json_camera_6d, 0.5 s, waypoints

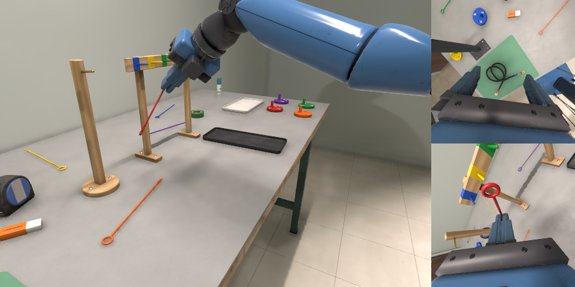R -105 -132 578, -66 43 62, 75 40 52, 2. L -267 -25 153, -19 85 50, 96 6 27, 94. Base. Camera 327, 0 -92 -39
{"right": {"position": [-0.105, -0.132, 0.578], "rotation": [0.025, -0.810, 0.586, 0.752, 0.401, 0.523], "gripper": 0.002}, "left": {"position": [-0.267, -0.025, 0.153], "rotation": [-0.194, -0.531, 0.825, 0.962, 0.063, 0.266], "gripper": 0.094}, "base": [0.000, 0.000, 0.000]}

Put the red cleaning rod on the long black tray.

{"right": {"position": [-0.041, -0.160, 0.652], "rotation": [0.435, -0.433, 0.790, 0.601, 0.792, 0.103], "gripper": 0.000}, "left": {"position": [-0.267, -0.025, 0.153], "rotation": [-0.194, -0.531, 0.825, 0.962, 0.063, 0.267], "gripper": 0.094}, "base": [0.000, 0.000, 0.000]}
